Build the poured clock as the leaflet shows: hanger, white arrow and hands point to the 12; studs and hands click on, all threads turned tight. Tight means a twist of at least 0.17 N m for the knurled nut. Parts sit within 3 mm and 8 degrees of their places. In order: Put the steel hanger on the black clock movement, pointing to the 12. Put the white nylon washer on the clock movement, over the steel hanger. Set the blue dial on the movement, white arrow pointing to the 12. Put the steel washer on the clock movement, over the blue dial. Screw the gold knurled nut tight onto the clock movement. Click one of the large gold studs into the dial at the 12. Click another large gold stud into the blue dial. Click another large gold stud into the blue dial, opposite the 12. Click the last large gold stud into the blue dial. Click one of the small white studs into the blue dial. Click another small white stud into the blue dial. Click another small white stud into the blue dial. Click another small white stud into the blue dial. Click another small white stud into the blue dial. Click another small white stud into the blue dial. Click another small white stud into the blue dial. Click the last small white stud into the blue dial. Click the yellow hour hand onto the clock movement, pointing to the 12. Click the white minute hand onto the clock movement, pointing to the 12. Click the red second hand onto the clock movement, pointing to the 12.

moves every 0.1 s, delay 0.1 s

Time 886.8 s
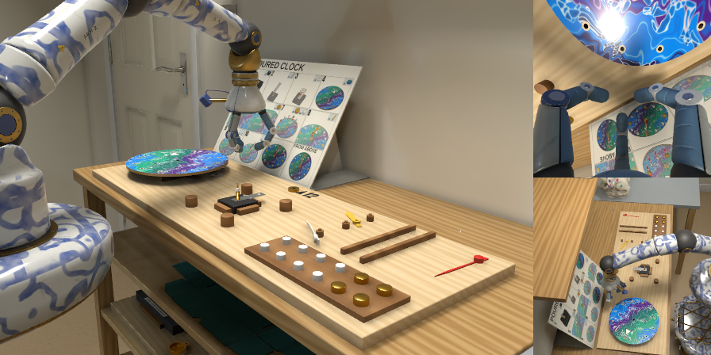C516 R487569553500600500548500588038t500472632i523513632m477513633e437485493

R508498507497516499500t500492505i510506507m490506507
R513498511496525499500t500487511i513507512m487508512
R515497513496529498500t500483513i515509512m485509512
R513498511496525498500t500482509i515509508m485509508
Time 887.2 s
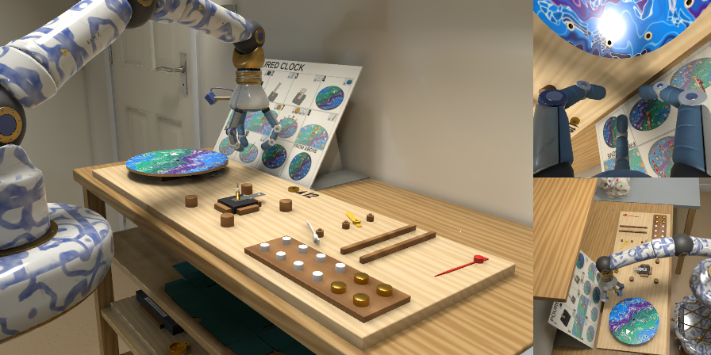C516 R490568556500600497565502576056t500465638i532518639m468519639e439491496

R507499506498514499500t500483503i515509503m485508503
Rt500483500i516509501m485509501
Rt500482500i516509500m484509500
Rt500483500i516509499m484509499
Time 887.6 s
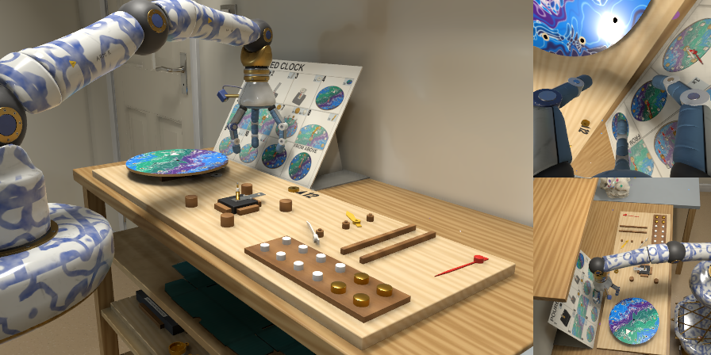C516 R493567559500600493581504559101t500442647i550529647m450529647e443501499

Rt500482500i515509500m484509500
Ri510506500m490506500
Rt500495500
Rt500499500
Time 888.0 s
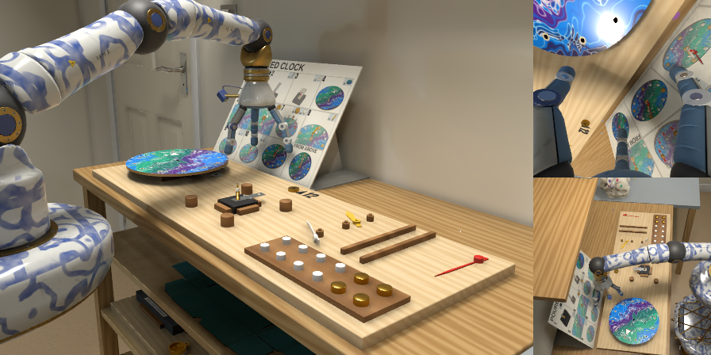C516 R493567559500600493581504559142t500419647i570541647m429541647e443500499

Rt500502500i499499500m501499500
R498499498t500511500i494496500m506496500
R495498496t500512500i490494500m510494500
R492497493501494502500t500510499i491495499m509495499
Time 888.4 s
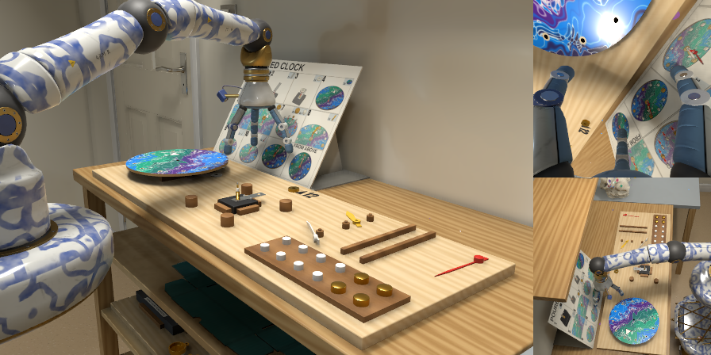C516 R493567558500600493581504559141t500422647i568540647m432540647e442500499

R490496492502487504500t500506499i491495499m508495499
R490496490503478507500t500505500i491495500m509495500
R490496490505472509500t500505500i490494500m510494500
R490496490507469510500t500506500i489494500m510494500
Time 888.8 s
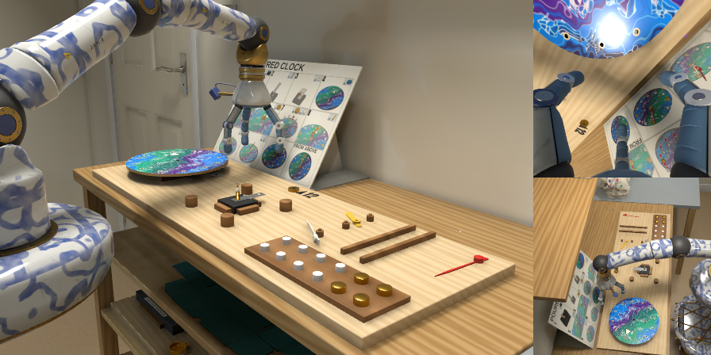C516 R489566555496600496568505573114t500434646i556532646m444533647e440492496

R489495490508468510500t500507500i490494500m510494500
R489495490509468509500t500507500i490494500m510494500
R490496491510468508500t500508500i490494497m510494498
R489498492511468508500t500508500i493496498m509495496
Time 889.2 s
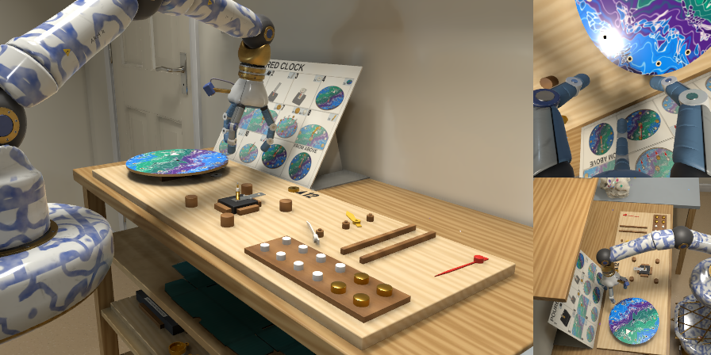C516 R484564551484599503528502596090t500442647i544525647m456525647e443485489

R488499492512468508500t500509500i496498498m504498498
R488500493513469507500t500509500i497498498m503499498e508495489
R487501495514469506500t500504499i497498499m502499499
R487505498515469506500t500509498i487492495m513493495
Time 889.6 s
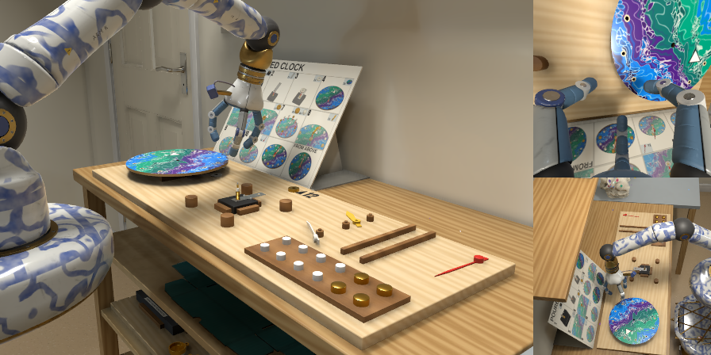C516 R479564548471595509482485597071t500453647i536521644m464521644e447481483

R489508500516470506500t500503498i500500499m500500499
R491510501517471505500t500505499i497499499m503498499
R493512501518471504500t500500498i506504502m494503502
R496513500518472504500i504502501m496502501
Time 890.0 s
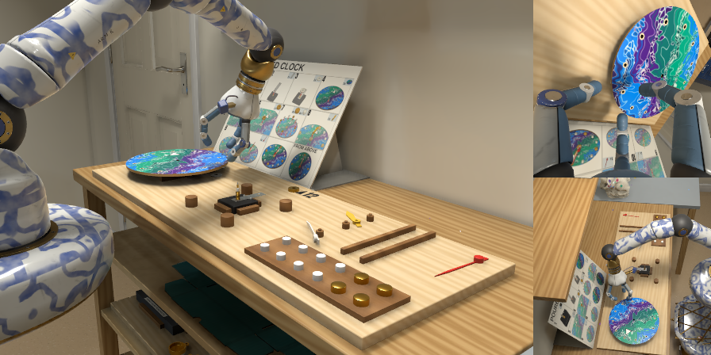C516 R474567549460590515444462574059t500459645i531518642m469518642e452483479

R498513500518474503500
R499510500515480502500t500500499
R500506499510487502500
R501504499505494501500
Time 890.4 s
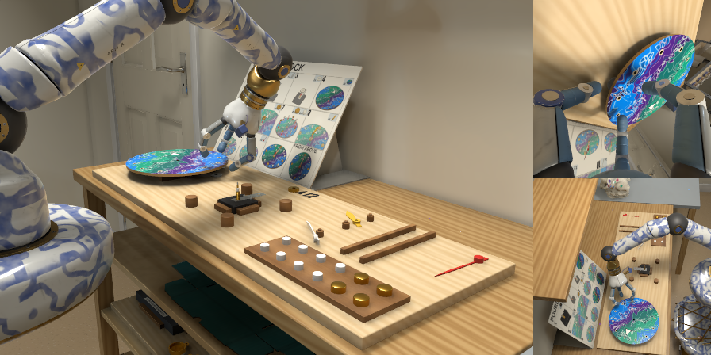C516 R472572549450584520425446538064t500459643i535520643m466520643e459488476

R500501500
hold
hold
R503499500503499507500
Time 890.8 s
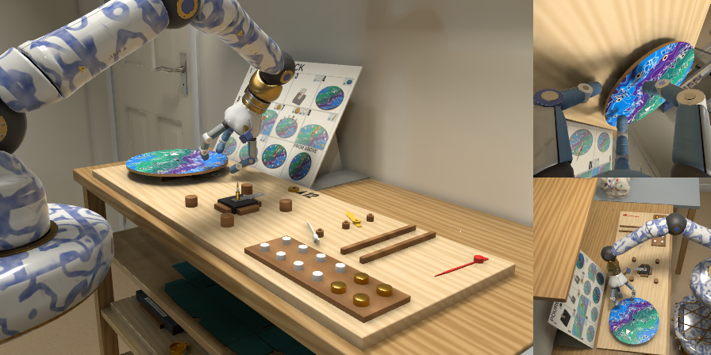C516 R472572549448583521423444531064t500460642i535520643m465520643e460489476

R505497500506498515500
R505498500507499518500
R503499500506499518500
R501500499506500518500
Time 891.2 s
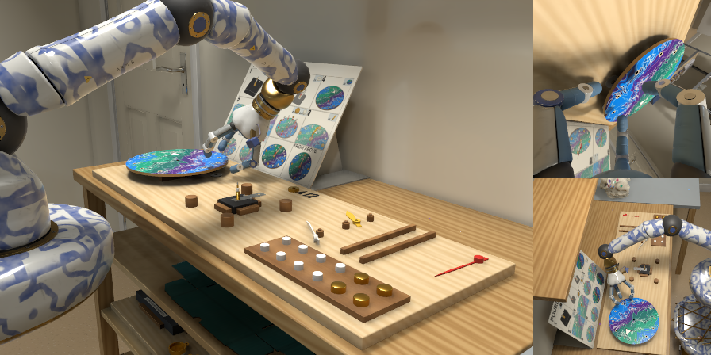C516 R473571549435572525433431526064t500460642i535520643m465520643e466497474

R501501499506500516500
R499500500504500510500
hold
hold
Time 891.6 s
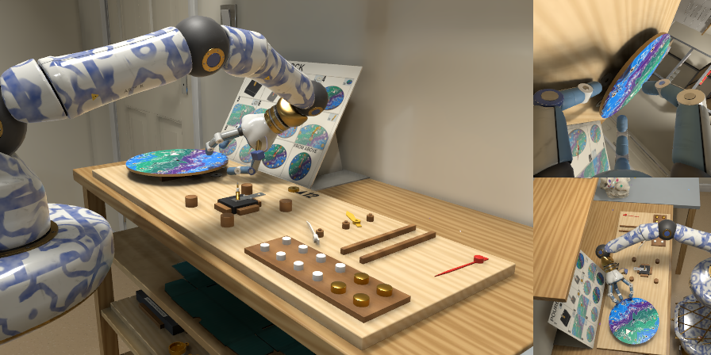C516 R473571549422555529448417520064t500460642i535520643m465520643e472509473

hold
R496502501
R491503502
R489502504
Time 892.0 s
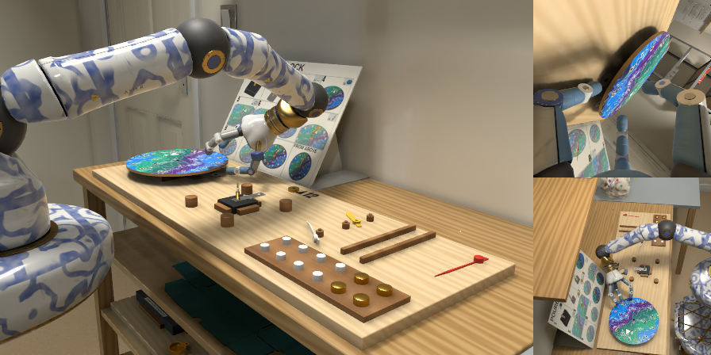C516 R472571549422555530449416520064t500460642i535520643m465520643e472509473

R488501504
R489500504
R491500503
R493501502
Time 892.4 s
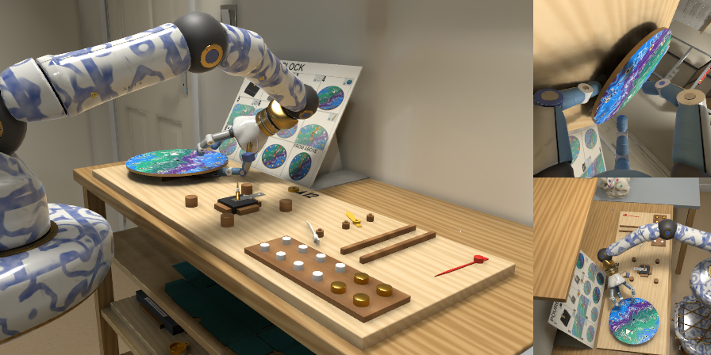C516 R468572551422555529449416519064t500460642i535520643m465520643e471506474

R495501502
R497501501
hold
R500501500
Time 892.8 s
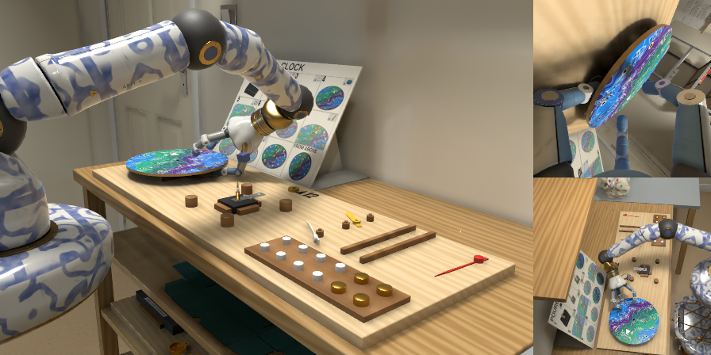C516 R465573552422555529449416519064t500460642i535520643m465520643e470505474

Rt500498501
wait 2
Rt500497501
hold
Rt500496501
R501500499
R503500499
R506501498t500495500
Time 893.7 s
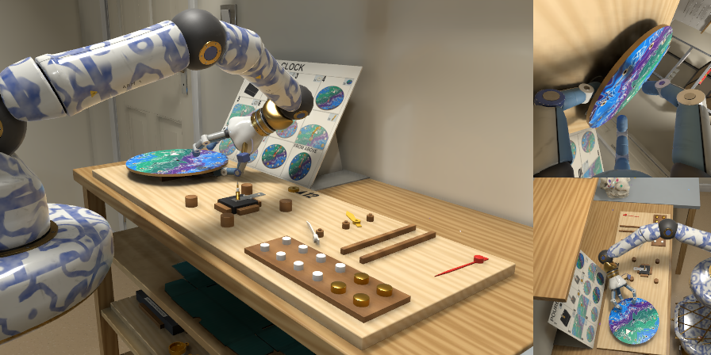C516 R466573552422555530449416519064t500461643i535520643m465520643e470506474

R508501497
R510501496
R512501495
R513501495t500495501
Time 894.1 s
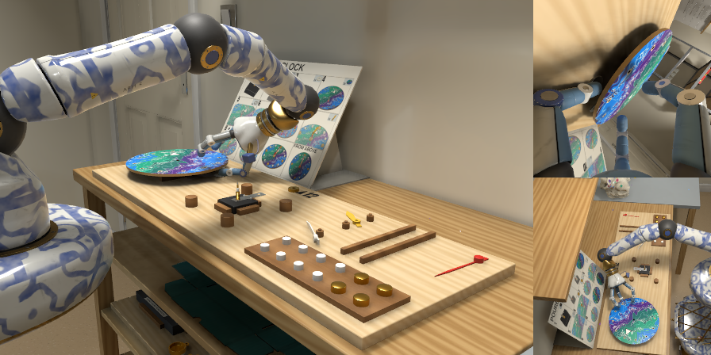C516 R469573550422555530449416519064t500460642i535520643m465520643e471507474

R514501495
R514501495
R513501495
R513501495
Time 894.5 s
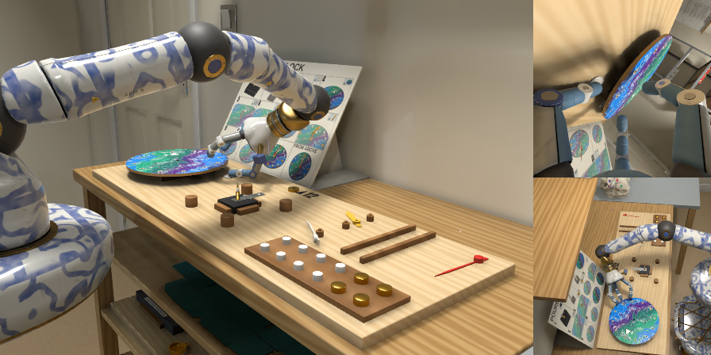C516 R475573548422555530449416520064t500460642i535520643m465520643e472510473

R512501496
R508501497
R504501498
R501501499
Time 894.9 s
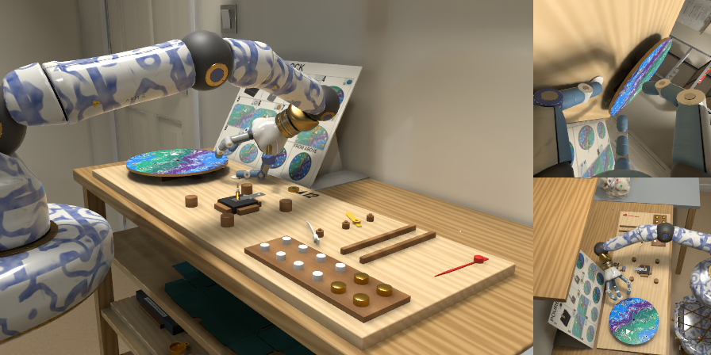C516 R479572547422555530449416520064t500460642i535520643m465520643e473514473

Rt500496501
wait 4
R500499500t500502498i496498495m503498495
R500496500t500508493i492495490m508495490
R499492501499500498500t500512491i490495491m510494491
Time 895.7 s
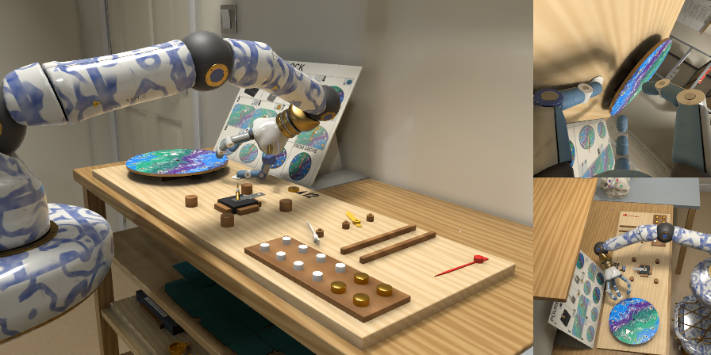C516 R479572546422555530449416520062t500460642i534519642m466519641e473514473

R498489501498500495500i495498495m505497495
R498491500497500491500t500505497i498499499m503499499
R500496500496500487500i498498500m502499500
R501497500494500482500t500500503i492495497m508496497
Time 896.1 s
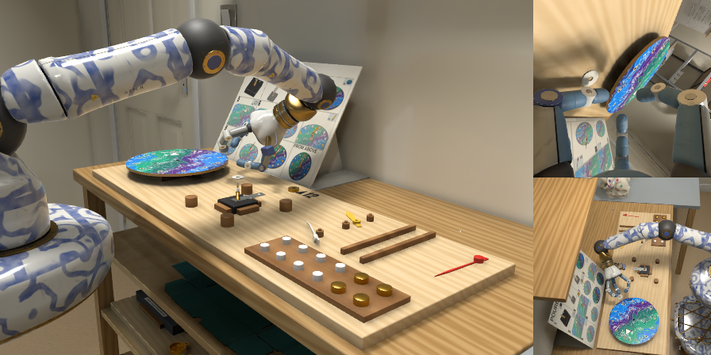C516 R479569547426561528443421522041t500472633i525515633m475514633e471508473

R502497499492500478500t500493504i498499500m502499500
R501497499491500476500t500501499
R502497499491500476500
R502497500491499476500i501501500
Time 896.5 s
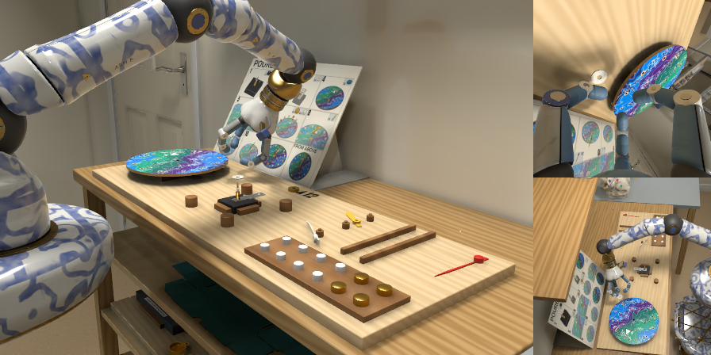C516 R480569546447582520423443530038t500469636i522513632m478513632e464493474

R501498500491499476500m499500500
R501498500491500476500e465474512
R501498499492500477500
R501498500493500480500
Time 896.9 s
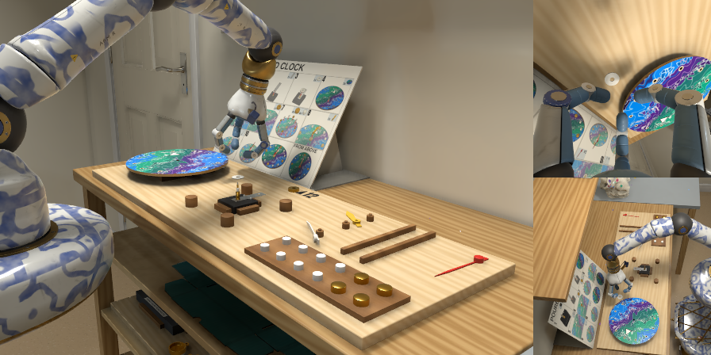C516 R481569546477597508409476535037t500473633i523513633m477513633e451481479

R500499500494500484500
R500499500496500491500
R499500500
R500500500500500499500
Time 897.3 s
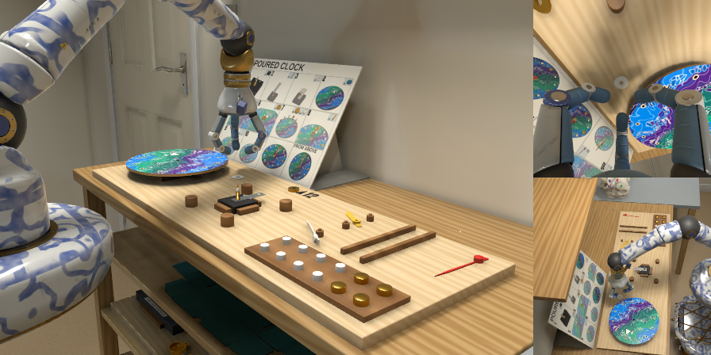C516 R482568546499600500407499536037t500473633i523513633m477513633e442476482

hold
hold
R500512500
R501524500
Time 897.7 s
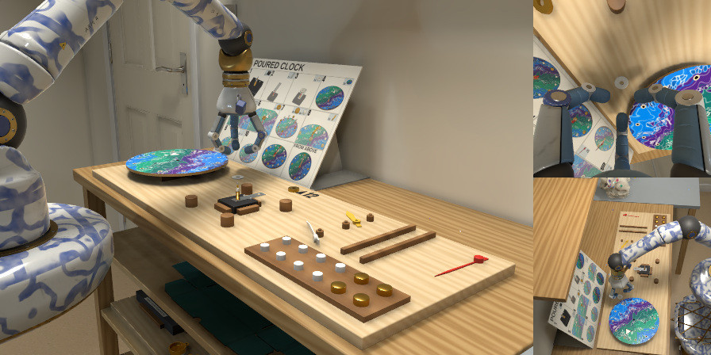C516 R482568546500600500407500536037t500473633i523513633m477513633e442476482

R501532500
R500532499
R500525499
R500514500
